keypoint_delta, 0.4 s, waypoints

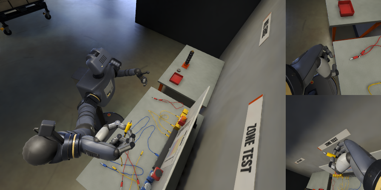R 3 391 144, 68 19 71, 72 1 -69, 2, tips 19 34 106, 19 57 108, 6 45 63, -10 43 56, -22 42 51. L 164 1172 942, 30 78 -54, -36 -44 -83, 14, tips 17 -26 106, 17 -67 108, 7 -44 74, -10 -40 66, -21 -39 60. Base. Camera 1311, 9 82 57, 99 -11 0

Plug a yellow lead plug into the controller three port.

R500500500503500497497500503t501507497i501494497m500500501r500500500l500500500 L500500500502502504498498497t500500500i500500500m500500500r500500499l500500500 B500500500
